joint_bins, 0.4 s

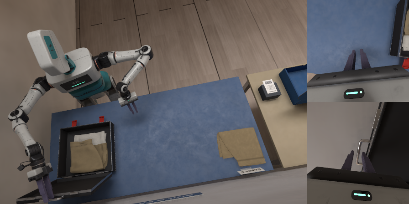R joints 116 24 -102 52 -114 45 -41, 822 -248 518, 94 -5 -34, -33 8 -94, 32. L joints 113 73 -108 131 79 -78 61, 431 295 206, 37 2 -93, 4 -100 0, 18. Torso joints 384. Base. Camera 969 407 1556, -38 3 -92, 36 93 -12

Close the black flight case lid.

118 112 133 93 139 119 106 36 128 128 128 128 128 128 128 36 128 128 128 128
